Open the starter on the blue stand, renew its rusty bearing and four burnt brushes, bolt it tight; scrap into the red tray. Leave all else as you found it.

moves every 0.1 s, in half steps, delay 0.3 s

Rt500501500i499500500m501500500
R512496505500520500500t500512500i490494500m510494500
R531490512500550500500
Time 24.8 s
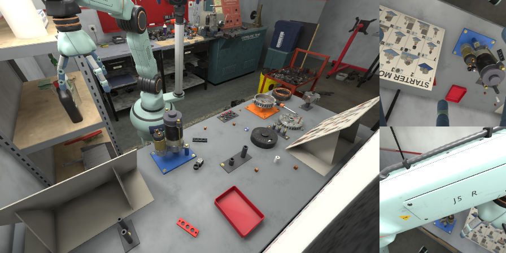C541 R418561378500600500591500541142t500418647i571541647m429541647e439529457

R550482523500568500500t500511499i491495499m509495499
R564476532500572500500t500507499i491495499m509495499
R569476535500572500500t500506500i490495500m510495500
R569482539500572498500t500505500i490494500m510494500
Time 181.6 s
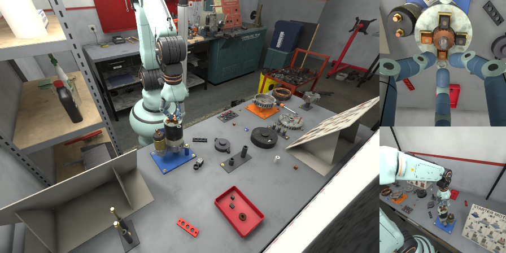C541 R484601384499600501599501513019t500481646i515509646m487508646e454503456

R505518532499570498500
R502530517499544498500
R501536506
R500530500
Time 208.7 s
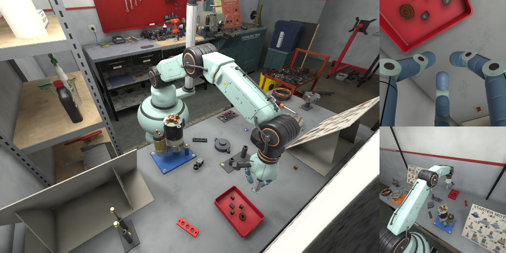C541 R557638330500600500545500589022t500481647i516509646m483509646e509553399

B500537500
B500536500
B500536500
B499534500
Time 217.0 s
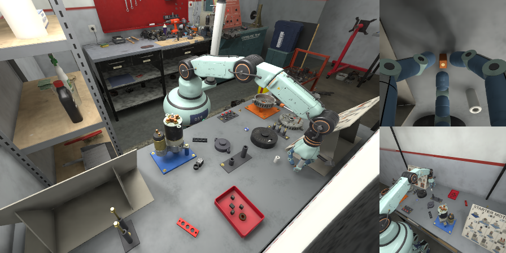C541 R618660366500600499400500506022t500481647i516509646m483509646e562572427

Rt500506500i496498500m504498500
Rt500506500i496497500m504498500
Rt500500499i500499500m504498500
Rm505498500
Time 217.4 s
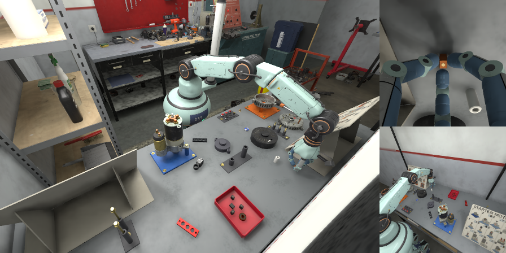C541 R618660366500600499400500506013t500487647i513508647m487507646e562572428

Rt500505498i496497498m502499499
Rt500510497i491495496m505497497
Rt500510497i490494495m505497496
Rt500507497i492494496m504497497
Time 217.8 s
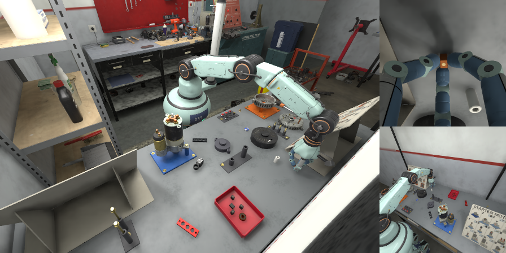C541 R618660366500600499400500506010t500487647i513508647m491505647e562572428

R500496500
R500490500
R500484500
R500478500
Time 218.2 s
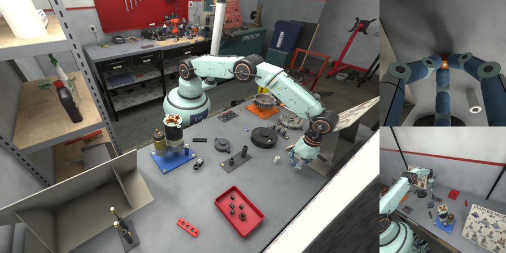C541 R618660366500600500400500506007t500490647i512508647m491505646e562572428

R500466500
R500456500
R500448500
R500446500
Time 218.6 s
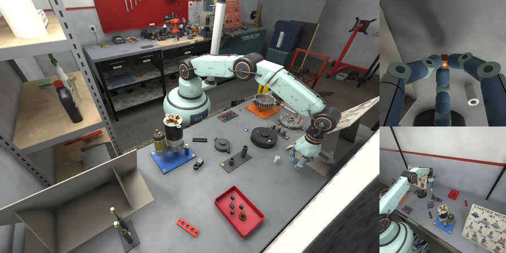C541 R618656366500600499400500506007t500490647i512508647m491506646e562571428

R500466500
R500488500i493492495
hold
R500500500
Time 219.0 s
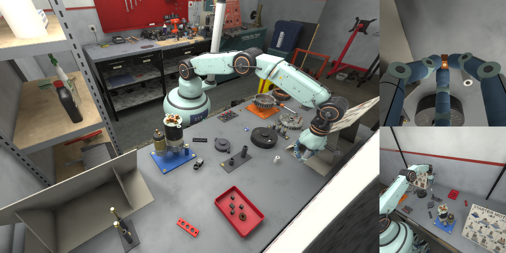C541 R618645366500600499400500506007t500490647i512508647m491506646e561566429

hold
B500497500
Rm505497497 B500493500
B500488500
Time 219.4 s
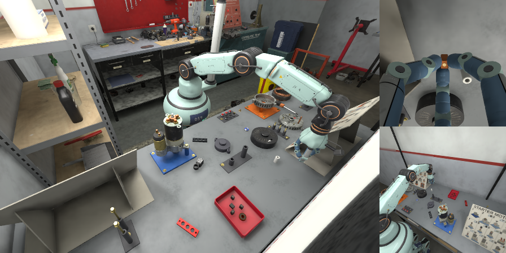C541 R618645366500600500400500506007t500490647i512508647m491505646e561565429

Ri492492495 B500484500
B501479500
B501475500
Rm505497497 B500472500
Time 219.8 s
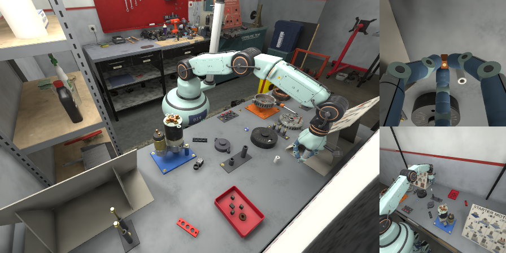C541 R615645364500600499400500506007t500490647i512508647m491505646e559565428

Rt501507497 B500469500
Rt501507497i491492495 B500466500
B501465500
B501464500
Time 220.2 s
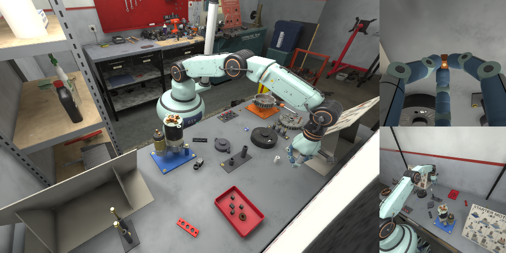C541 R606645357500600500400500506007t500490647i512508647m491505646e550565422

Rm506497497 B501463500
Rt501508496i491491494 B500463500
Rt501508496 B500465500
B500466500
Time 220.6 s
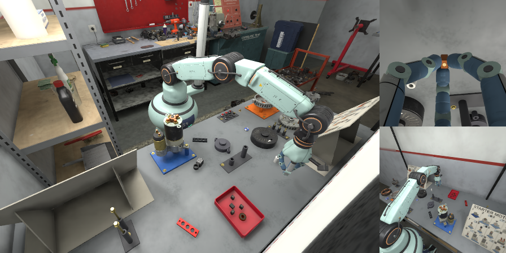C541 R593645348500600499400500506007t500490647i512508647m491505646e537565413

B501468500
B501470500
B501474500
B500478500
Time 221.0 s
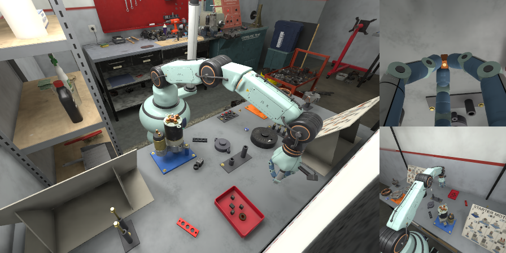C541 R580645340500600500400500506007t500490647i512508647m491506646e524565404

B500482500
B500486500
B500491500
B500495500
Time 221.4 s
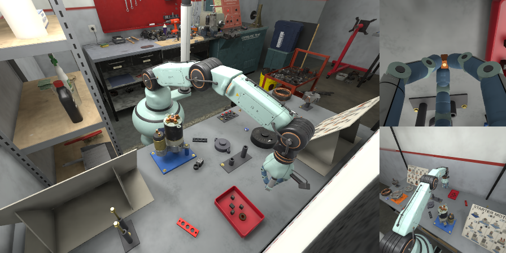C541 R571645334500600500400500506007t500490647i512508647m491506646e515565398

Rt501508496i490491494m505496497
hold
hold
hold
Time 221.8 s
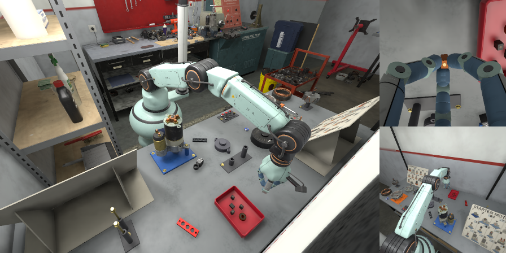C541 R568645332500600500400500506007t500490647i512508647m491506646e511565395

hold
R498478501
R490454506500498500500
R473440518500496500500
R454436530
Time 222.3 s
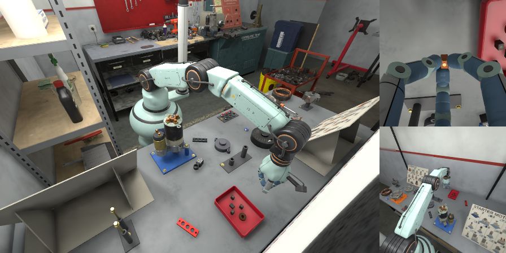C541 R568645332500600500400500506007t500490647i512508647m491505646e511565395

R439434541500498500500
R430440547
R425444550502496500500
R424448552
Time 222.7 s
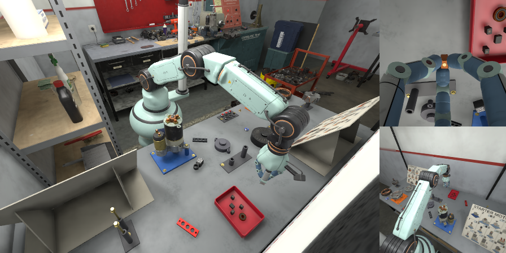C541 R562633335500600499400500504007t500490647i512508647m491505646e506551399

R422448552501498502500
R422448552500498502500
R424448552500498502500
R424448552501496502500
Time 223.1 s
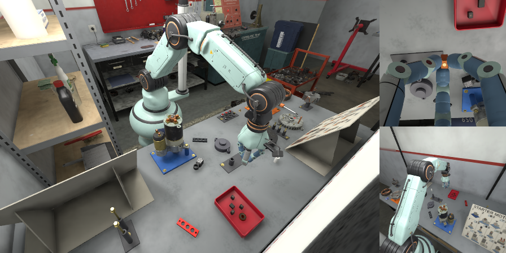C541 R546621347501600499400501502007t500490647i512508647m491505646e493530410

R423448550
R423448550502498500500
R422448552502498500500t501508497m504497498
R424448552500496502500
